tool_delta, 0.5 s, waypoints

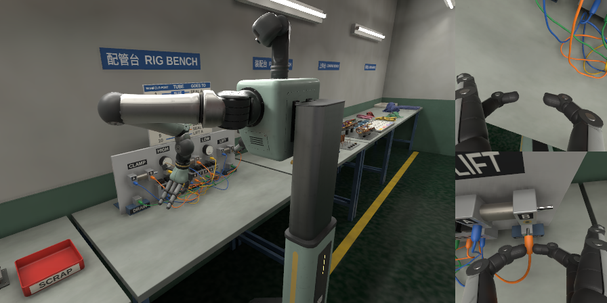R 54 478 1533, -45 78 44, 70 0 71, 7, tips 0 -16 129, 23 96 135, 0 9 131, -23 101 131. L -223 498 967, -19 98 8, 43 1 90, 36, tips 0 28 130, 23 -96 135, 0 -26 131, -23 -102 129. Base. Camera 637, -1 29 96, 100 2 0

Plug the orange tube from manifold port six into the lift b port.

R499500500500500500493t500517489i500503498m500475480r500500500 L500499501500500500499t500501501i500496496m500500500r500500500 B500500500
